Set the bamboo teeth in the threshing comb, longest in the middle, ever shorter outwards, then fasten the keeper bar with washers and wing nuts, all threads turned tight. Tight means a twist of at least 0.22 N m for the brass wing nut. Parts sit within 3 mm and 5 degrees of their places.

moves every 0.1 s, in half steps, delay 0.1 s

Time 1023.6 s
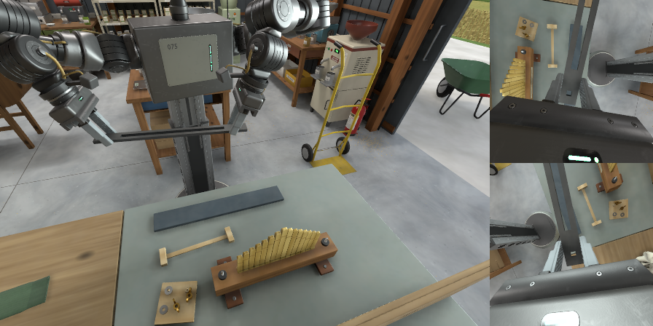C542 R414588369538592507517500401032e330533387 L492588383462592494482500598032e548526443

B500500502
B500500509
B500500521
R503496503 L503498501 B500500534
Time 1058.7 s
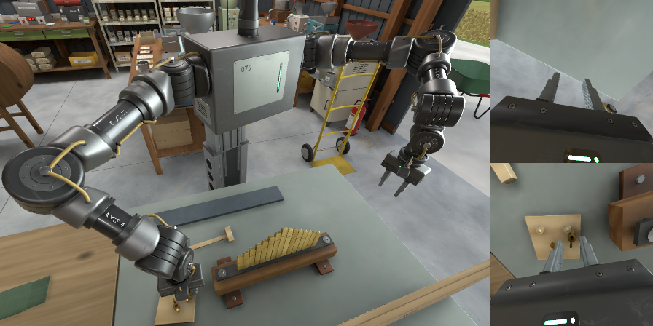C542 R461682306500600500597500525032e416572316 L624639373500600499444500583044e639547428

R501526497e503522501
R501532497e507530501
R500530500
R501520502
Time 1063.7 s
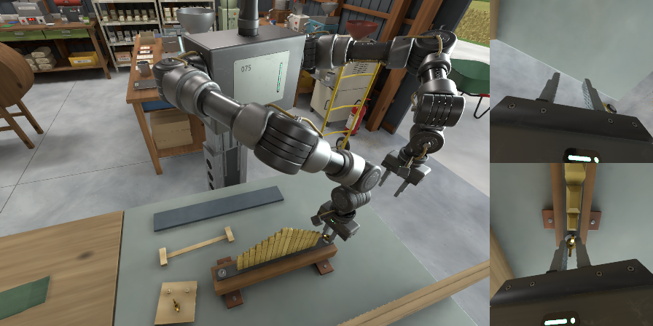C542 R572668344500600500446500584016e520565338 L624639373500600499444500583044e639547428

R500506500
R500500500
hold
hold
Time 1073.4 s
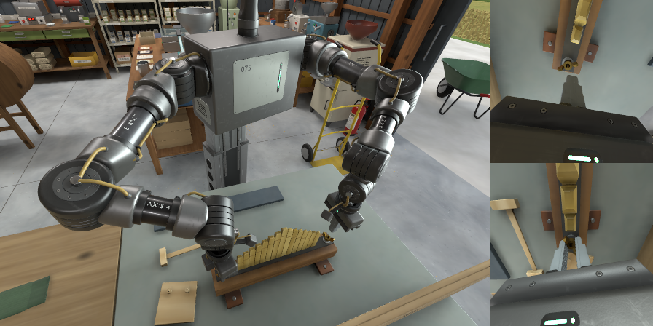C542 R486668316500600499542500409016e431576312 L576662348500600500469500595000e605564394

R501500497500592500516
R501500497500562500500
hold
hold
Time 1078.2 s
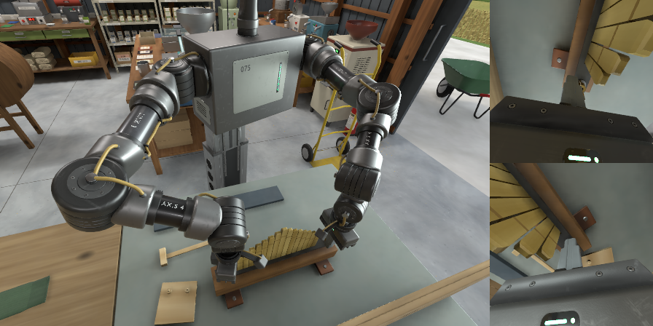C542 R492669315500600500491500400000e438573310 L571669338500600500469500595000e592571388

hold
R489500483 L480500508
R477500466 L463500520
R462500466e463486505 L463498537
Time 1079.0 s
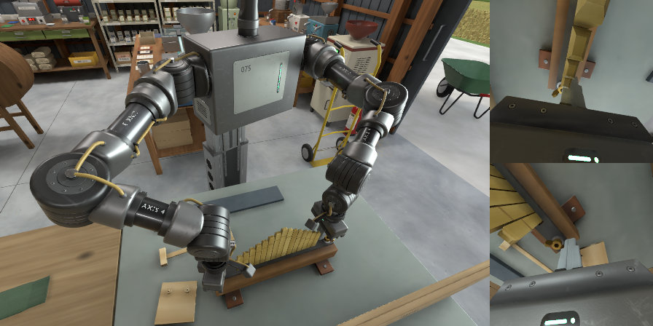C542 R483669310500600500490500400000e430571311 L566669346500600500469500595000e598570390

R497500555 L555500507
R523500549 L553500482
R540500538 L540500461
R554500514 L518500449
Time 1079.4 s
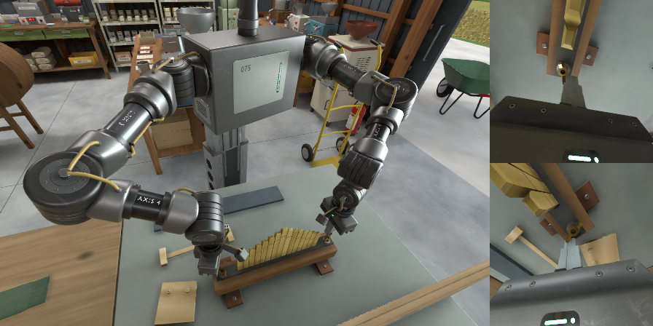C542 R481669320500600499490499400000e428572312 L576669349499600500469500595000e604569393

R555500492 L497500445
R546500470 L472500453
R529500455 L456500468
R504498446 L445498493
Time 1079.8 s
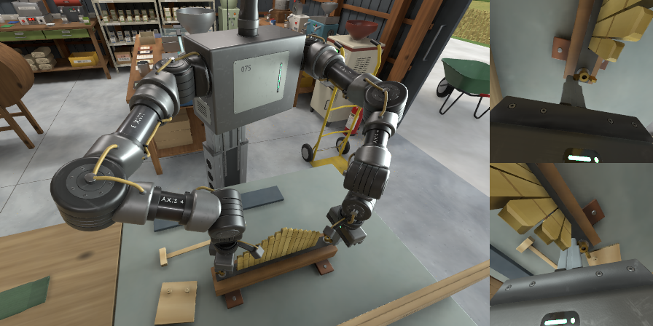C542 R491669320500600500490500400000e438573310 L576669339500600500469499595000e596571389

R482498447 L445498514
R461500460e463488505 L459500537
R449500482 L478500550
R447498509 L502500556e547492519
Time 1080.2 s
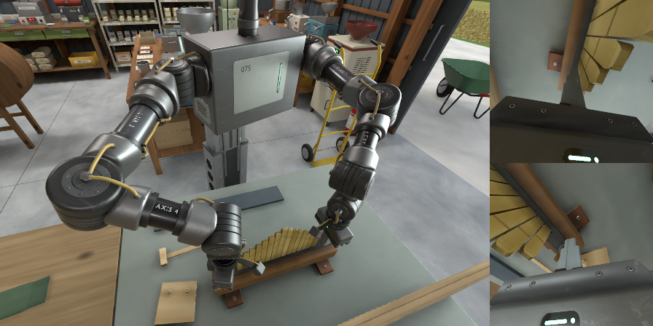C542 R489669310500600500491500400000e435572310 L567669340500600500469500595000e593571388

R451498529 L523500551e550488522
R469500545 L544500533
R492500553 L553500513
R518500553 L556500488
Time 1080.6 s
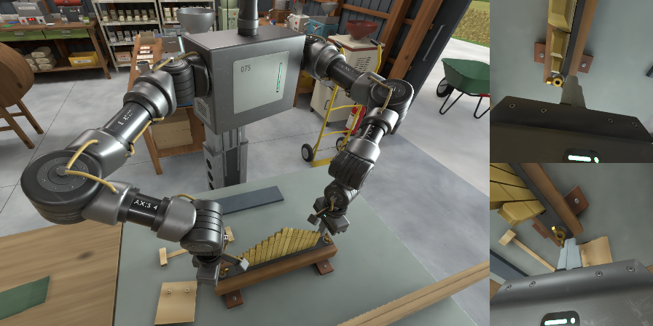C542 R480669314500600499490499400000e427571312 L570669349500600500469500595000e602569392

R537500543 L547500467
R552500520 L525498451
R555500497 L503498445
R546500474 L475500452
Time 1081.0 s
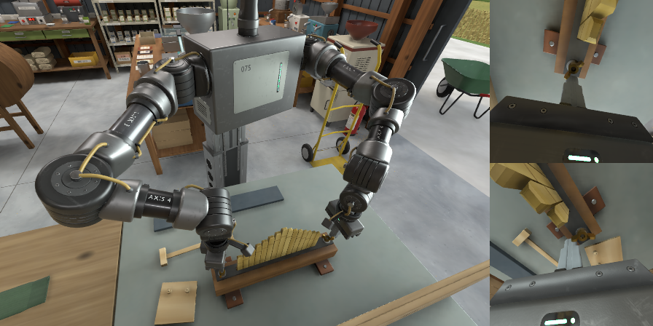C542 R484669322500600499491499400000e433573311 L578669346499600500469499595000e602570392

R529496462 L457500464
R511482474 L447500487
R501468493 L445500508
R490466502 L457500533
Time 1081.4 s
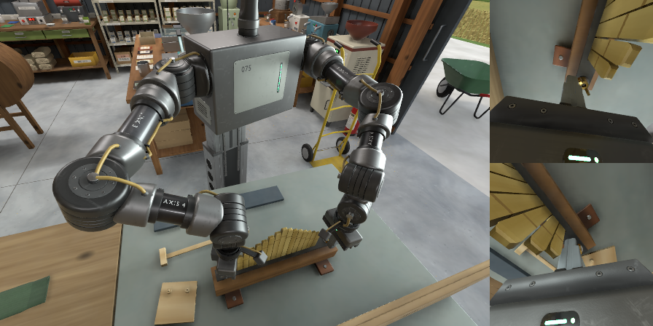C542 R492668317500600500490500400000e438572310 L572669337500600500469500595000e592571388

R484474502500492500532 L474500548
R474484496500456500500e477480503 L500500552
R469492493500418500500 L517496547
R478498494500394500500 L517482525
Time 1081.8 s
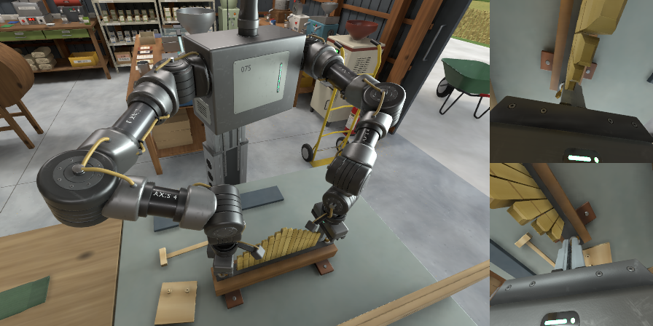C542 R489662317500600500501500400012e435568310 L566669345500600500469500595000e596571390

R490500498500388500500 L504470505e508470503
R500500500500388500500 L501466491e497470497
R500500500500388500500 L510474487500494500532
R500502500500386500500 L520486481500468500500
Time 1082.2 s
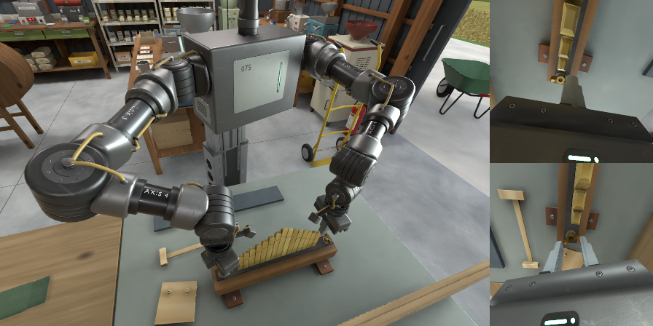C542 R486662316500600500568500426032e432566310 L568664347500600500469500595000e600567391

R502500499500386500500e504488498 L526492478500438500500
R500500500500388500500 L517500484500418500500
R500498500500388500500 L508500494500414500500e503518501
R498498501500388500500 L500500500500414500500e500504500
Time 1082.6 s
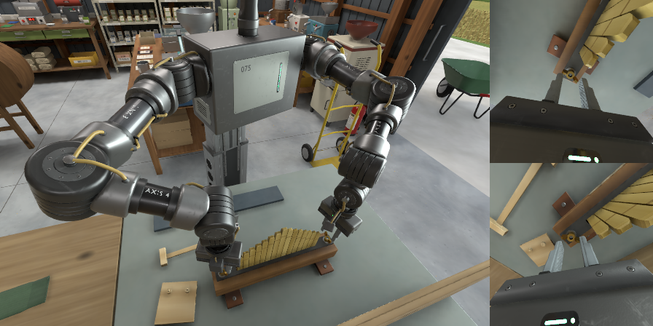C542 R486662316500600500600500495032e433565310 L572662344500600500438500579032e601568391

R500498500500394500500 L500498500500418500500
R501500502500430500500 L498500501500446500500
R501502502500470500500
hold
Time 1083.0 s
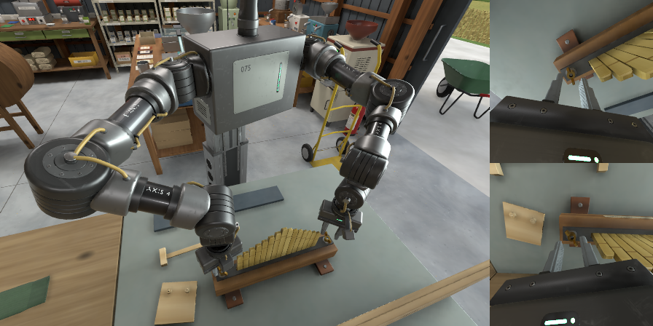C542 R486662316500600500582500557032e434563310 L572662344500600500407500538032e601570392

hold
hold
R497510499500504500500 L501512502500480500500
R497524499500506500500 L503524501500464500500e495512498
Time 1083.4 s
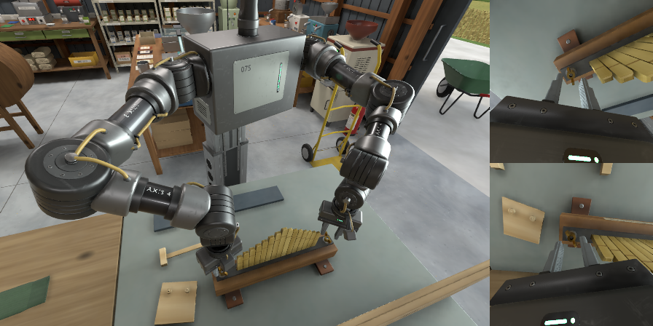C542 R486662316500600500580500560032e434564310 L572662344500600500407500536032e601570392

R499530498 L503532501500468500500e491510495
R502528499 L502528499e491506495
R500522500 L500522500
R500514500497500499468 L500514500500500500468
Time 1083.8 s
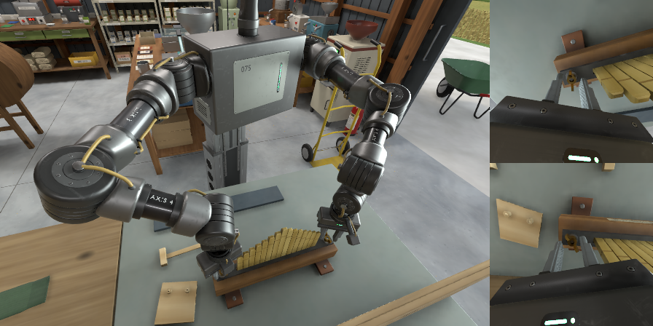C542 R486668316500600500582500557032e435567310 L572668344500600500402500519032e600572391

R501506502
R501502502500500500500 L499502503
hold
hold
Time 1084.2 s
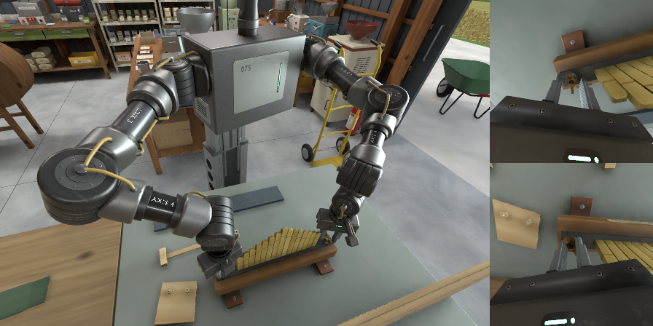C542 R487669316500600500582500558016e435568310 L572670344500600500402500519032e599573391

hold
hold
hold
R497500499500506500500 L500500500500508500500
R497500499500538500500 L500500500500544500500
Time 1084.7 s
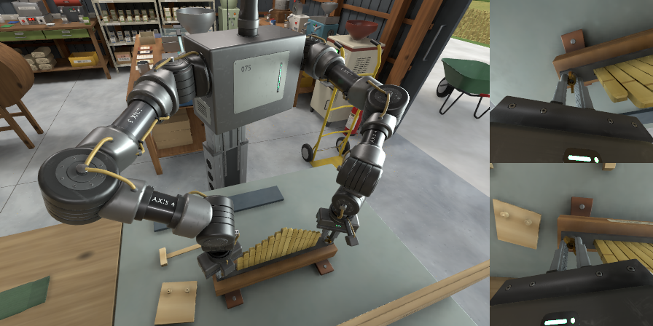C542 R487669316500600500582500557016e435568310 L572670344500600500402500519016e599573391

R497500499500572500500 L500500500500582500500
R497500499500594500500e498502501 L499500498500608500500
R497500499500598500500 L499500498500612500500
R497500499500600500500 L499500498500614500500e484464492
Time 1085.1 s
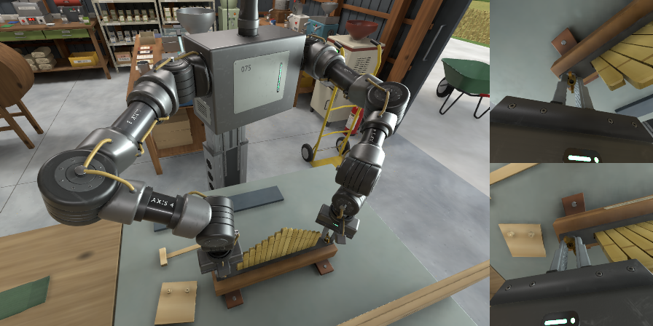C542 R486669316500600500598500522016e434569310 L572670344500600500420500560016e598571391

R497500499500598500500 L500500500500612500500e490474496
R499500498500596500500 L500500500499614498500
R499500498500594500500 L500500500499610498500e497496497
R499500498500584500500 L498500501500594500500
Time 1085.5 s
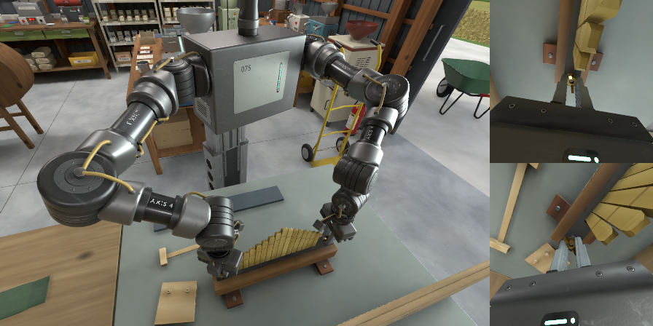C542 R486669316500600500593500464016e434570310 L572670344500600500476500597016e596565389

R499500498500568500500 L498500501500572500500e502504499
R499500498500554500500 L498500501500554500500
R499500498500544500500 L498500501500542500500
R499500498500534500500 L500500500500534500500
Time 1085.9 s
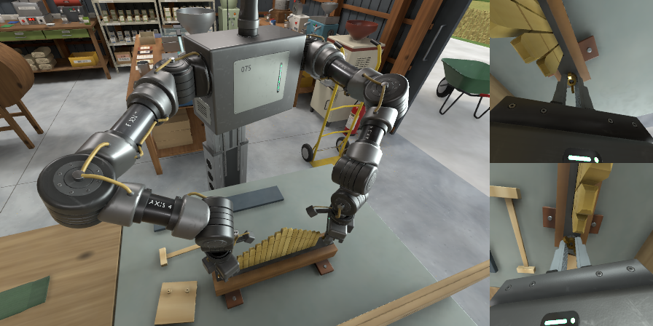C542 R486669316500600500560500420016e433572311 L572670344500600500537500593016e596565389

R499500498498526501500 L500500500500526500500
R499500498498516501500 L500500500500516500500
hold
R499500498500504500500
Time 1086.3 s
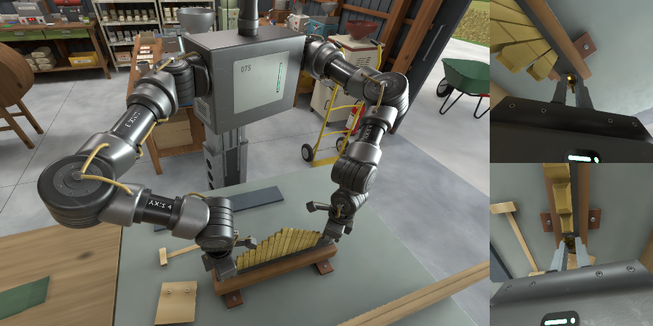C542 R486669316500600500545500411016e433573311 L572670344500600500552500585016e595564389

hold
hold
R499500498500502500516 L500500500500502500516
hold
hold
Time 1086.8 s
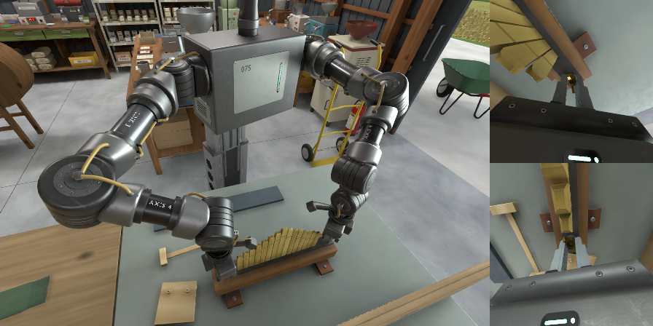C542 R486669316500600500544500410021e433573311 L572670344500600500553500585016e595564389

hold
hold
hold
R501492502 L501492502
R501480502 L501480502
